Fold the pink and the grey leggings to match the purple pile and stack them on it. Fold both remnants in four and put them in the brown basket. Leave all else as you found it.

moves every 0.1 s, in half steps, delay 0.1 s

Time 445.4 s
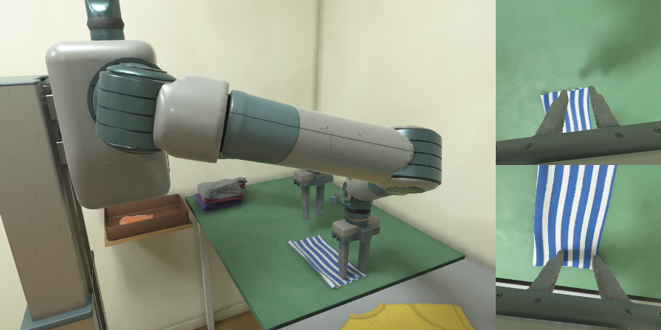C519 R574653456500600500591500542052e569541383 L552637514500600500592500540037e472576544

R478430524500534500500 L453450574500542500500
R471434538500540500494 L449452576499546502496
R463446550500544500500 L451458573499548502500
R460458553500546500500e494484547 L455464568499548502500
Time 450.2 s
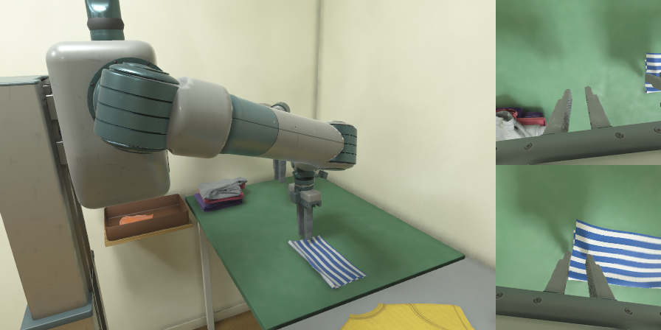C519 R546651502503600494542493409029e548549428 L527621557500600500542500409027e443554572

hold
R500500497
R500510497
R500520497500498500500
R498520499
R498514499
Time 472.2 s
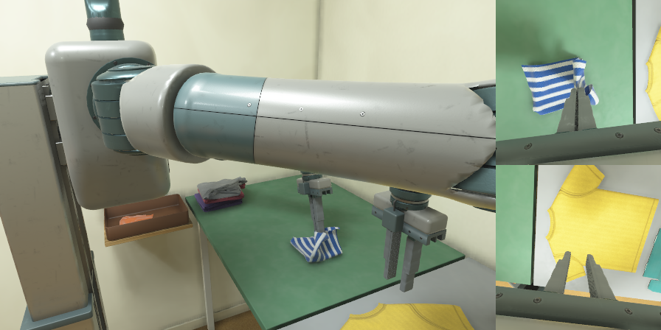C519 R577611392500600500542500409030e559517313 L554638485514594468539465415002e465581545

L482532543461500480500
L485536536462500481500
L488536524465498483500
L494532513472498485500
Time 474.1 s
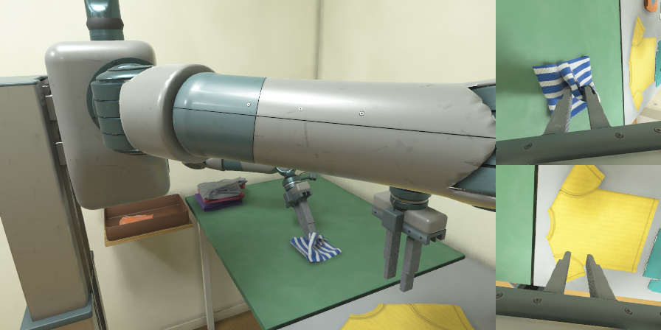C519 R577611392500600500542500409030e559517313 L550647494528574439531433432026e448588548

L489472519
L484466530
L482462536
L483460535504500501500
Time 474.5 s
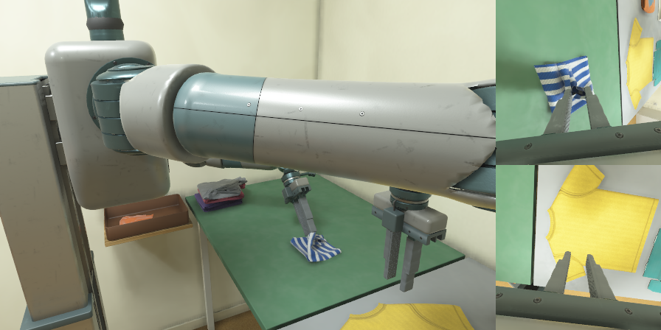C519 R577611392500600500542500409030e559517313 L549643497528574439531433432026e445586551

L485460528509500504500
L490462518514500508500
L495466507516500509500
hold
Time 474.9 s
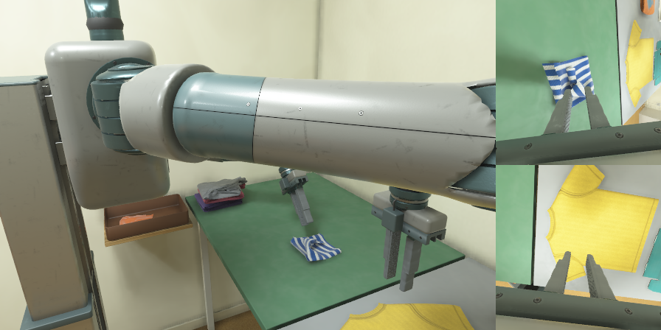C519 R577611392500600500542500409030e559517313 L547637501526578443533437429026e446582554

L498486499508500503500
hold
hold
hold
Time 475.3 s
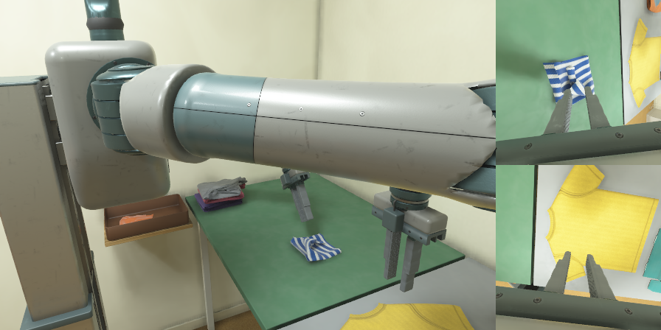C519 R577611392500600500542500409030e559517313 L547635501525581447534441427026e447581555

hold
L501498496505496503500
L504498491510494507495e524490497
L510498482518488513500e540486492
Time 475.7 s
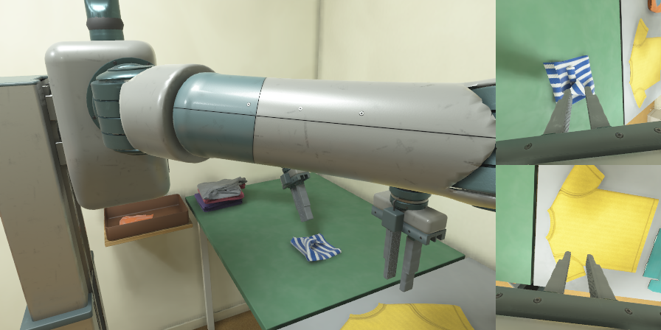C519 R577611392500600500542500409030e559517313 L547635500524582448536443426021e448581555

L512500476525484517497
L515500472528482520500
L516500470531480519496
L519500469532480520500
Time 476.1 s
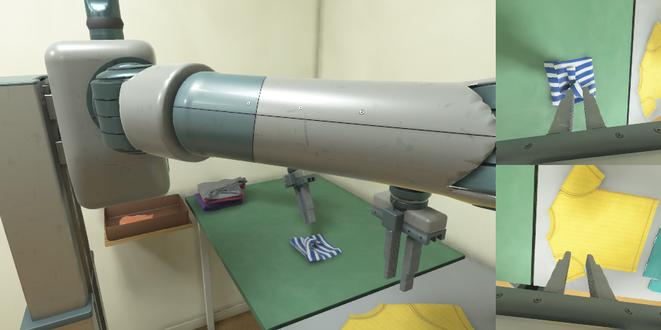C519 R577611392500600500542500409030e559517313 L550635496520590462547457423014e457578552

L517502468531478522500
L520502468531478522500
L521504466531478522496
L521508466531478522500
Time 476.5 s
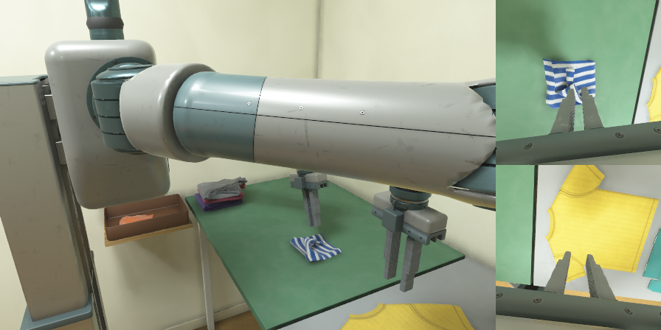C519 R577611392500600500542500409030e559517313 L553636491512597480560477424009e470577544

L521510466531476522500
L518514471531476522500
L516516474529476521500
L507522483527478521500
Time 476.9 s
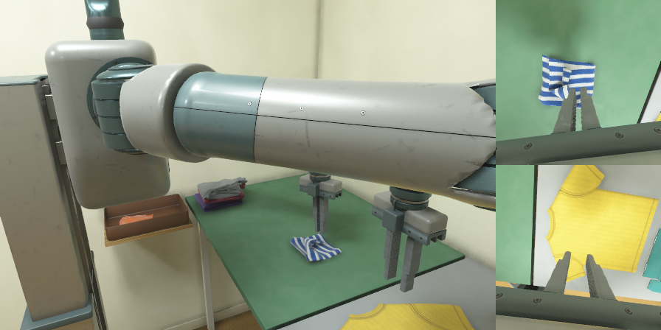C519 R577611392500600500542500409030e559517313 L557639486501600497571497430009e483576533

L502530490524478522503
L498542496522480520503
L496552499518482520494
L496552499514486515500
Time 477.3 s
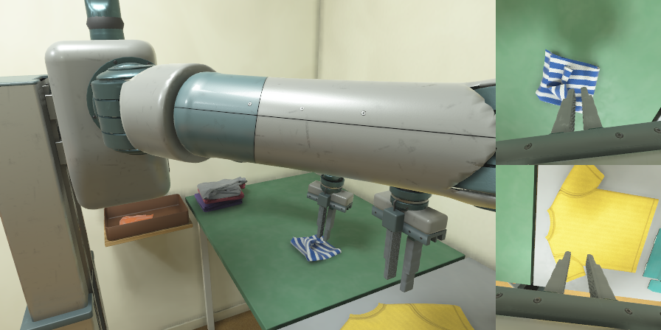C519 R577611392500600500542500409030e559517313 L557645485489599508578514439003e491575522

L494544501509488511500
L494528501
hold
hold
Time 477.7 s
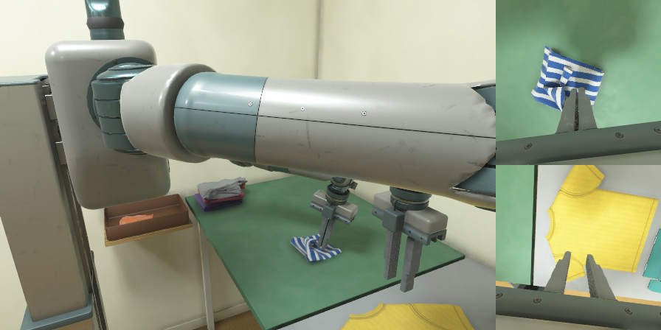C519 R577611392500600500542500409030e559517313 L557650485483598511580520444003e493577517

L497500500
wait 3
L497500500
L497510500502500501500
L497520500
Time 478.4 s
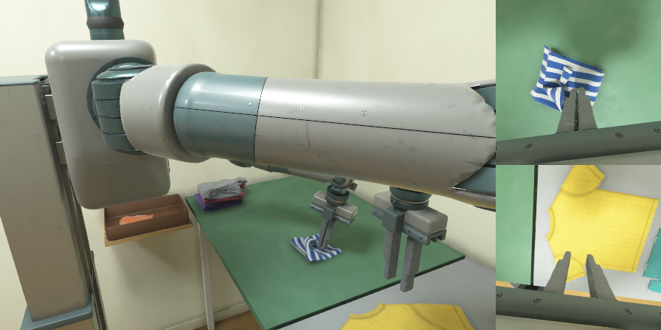C519 R577611392500600500542500409030e559517313 L557651485483598512580520444003e493577517

L497522500
hold
L499508502
hold
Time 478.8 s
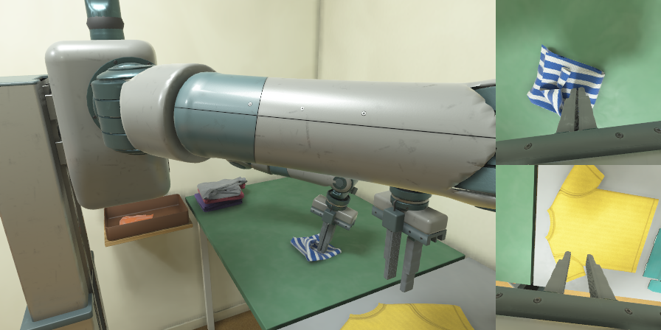C519 R577611392500600500542500409030e559517313 L557654485483598512580521444003e493578516

L497502500
L497502500
L497502500
L496502502
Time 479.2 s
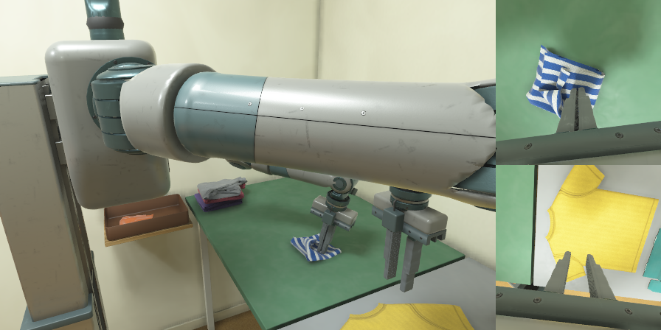C519 R577611392500600500542500409030e559517313 L557655485483598512580521444003e493578515

hold
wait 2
L496500502500500500507
L492500504
L491500506500500500506
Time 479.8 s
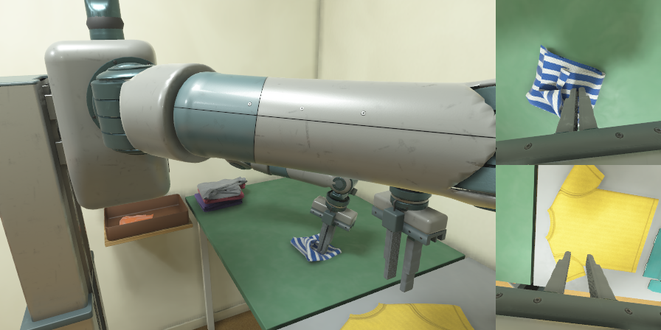C519 R577611392500600500542500409030e559517313 L557655485483598512580521444009e493578516

L488500506
L488500506500500500507
L488498506
L488500506500500500506
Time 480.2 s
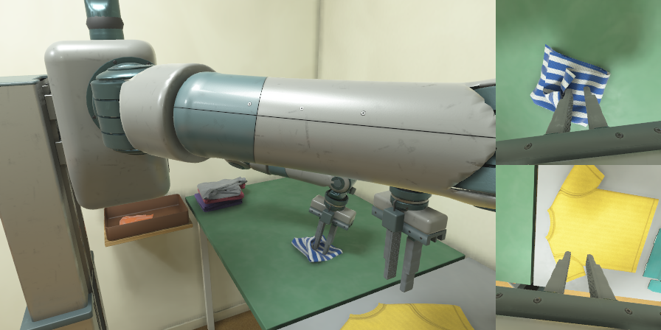C519 R577611392500600500542500409030e559517313 L556654486483598512580521444022e492578517

L488498506
L488500506500500500506
L488498506
L487500508500500500507
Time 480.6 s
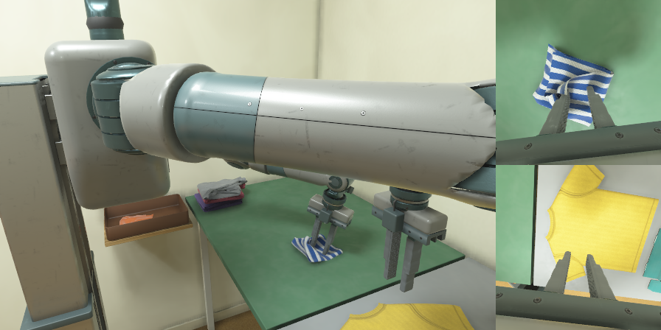C519 R577611392500600500542500409030e559517313 L555654486483598512580521444034e491579519

L487498508
L487500508499500502506
L488498506
L488500506502500501506
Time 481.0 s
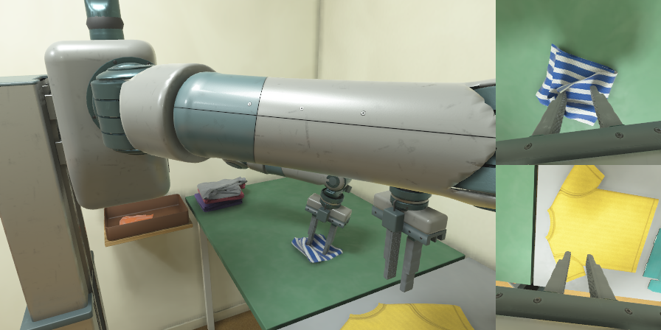C519 R577611392500600500542500409030e559517313 L553654488483598512580520444047e490579520

L488498506502500501500
L488500506502500501507
L487498508
hold
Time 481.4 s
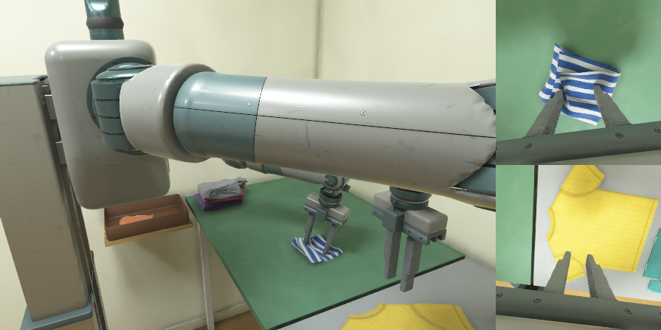C519 R577611392500600500542500409030e559517313 L552653488483598512580521444060e489579521

L491500506
hold
hold
hold
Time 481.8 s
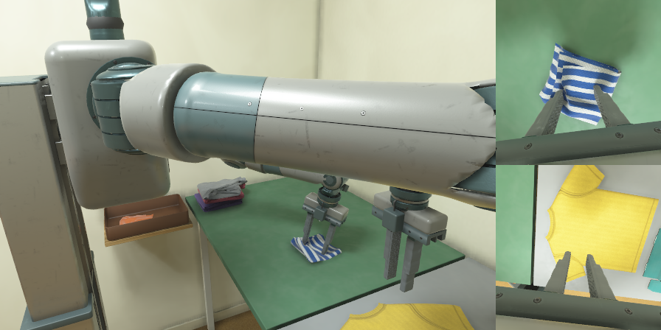C519 R577611392500600500542500409030e559517313 L551653489483598512580521444060e488579522

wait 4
L496500502500498500505
L493500503500494500500
L490500503498490499505
L489500502498488499500
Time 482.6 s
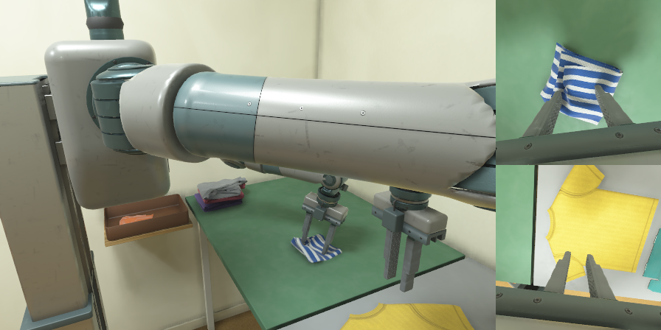C519 R577611392500600500542500409030e559517313 L551653489483598512581520446070e488580522

L488500504498486499506
L486498502500486500500
L487498501500484500505
L487498501500486500500
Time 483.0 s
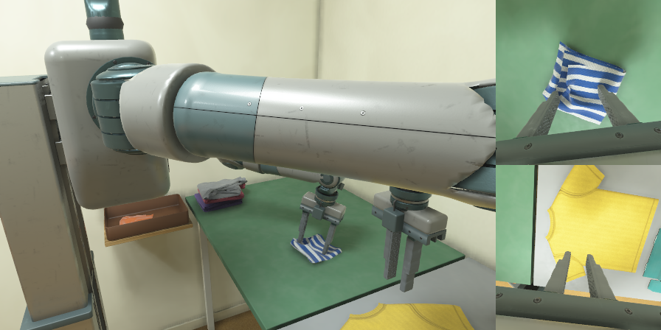C519 R577611392500600500542500409030e559517313 L549653489483598509585519452081e486581523

L487500501500486500505
L487500501500486500500
L487500501500486500506
L487498501500486497500
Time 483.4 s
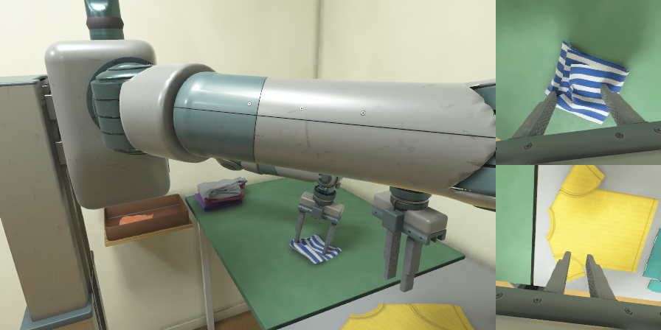C519 R577611392500600500542500409030e559517313 L548653489483598508589519458092e484582524

L487500501501488498500
L490498503500490500500
L494498501
hold
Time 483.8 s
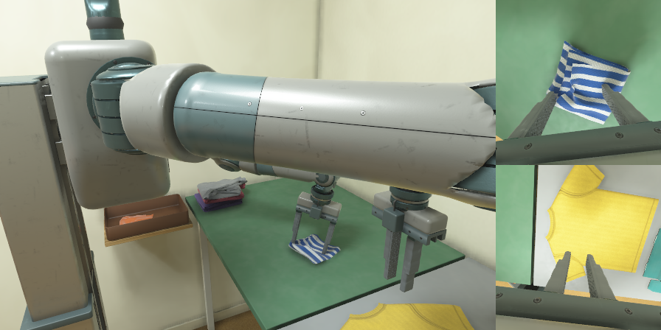C519 R577611392500600500542500409030e559517313 L547653489483598507591518463092e483583525

L497500500500500500500
hold
hold
L497486500
L497472500500502500490
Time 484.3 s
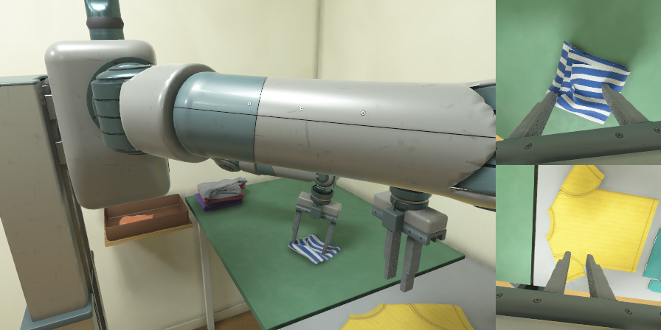C519 R577611392500600500542500409030e559517313 L547653489483598507591518463092e483583525

L500456497498506499500
L505448496498514496477
L515448489496524495500
L524450483497534493485
